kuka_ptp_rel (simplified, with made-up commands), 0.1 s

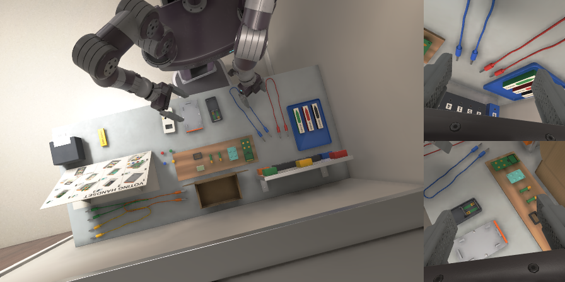R joints 58 8 53 131 -95 -49 148, 263 -194 289, 53 57 -63, 82 -52 23, 94. L joints -36 23 69 103 41 -40 20, 312 122 138, 46 18 -87, -37 93 0, 94. Torso joints 923. Base. Camera 514 -186 1396, -7 4 -100, 39 92 1

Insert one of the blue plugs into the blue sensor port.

R: PTP_REL {A1 -0.14, A2 -0.08, A3 0.05, A4 0.04, A5 0.17, A6 -0.01, A7 -0.04}
L: PTP_REL {A1 0.14, A2 -0.01, A3 0.05, A4 -0.02, A5 -0.14, A6 -0.03, A7 0.01}
SET_base({forward 9.2, left 12.1, turn_left -2.36})
